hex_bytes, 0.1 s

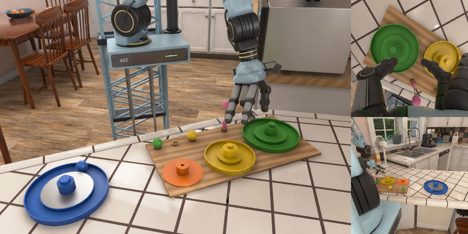R 268 505 872, 22 94 -25, -70 -3 -72, 59, tips 0 -42 176, 30 125 157, 0 40 178, -30 125 157. Camera 1455, -1 51 86, 100 2 0

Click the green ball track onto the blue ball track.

85B74386181E7FE7CE9BE800800800800800800800800800800800800
